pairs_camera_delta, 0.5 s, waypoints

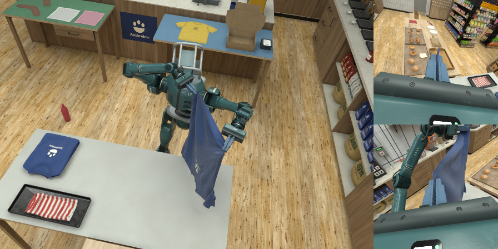R 50 -179 1618, 67 71 -21, -70 51 -51, 3. L 182 117 1367, -49 78 -39, -87 -41 26, 3. Base. Camera 2618, 7 -66 -75

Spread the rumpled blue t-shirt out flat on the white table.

R: position x=+86 y=+15 z=+1 rotation rx=-0.6 ry=-0.8 rz=-1.7 grip=+2 | L: position x=+7 y=+21 z=-12 rotation rx=-1.5 ry=-2.0 rz=-0.6 grip=-3 | base forward=+0 left=+0 turn_left=+0.0
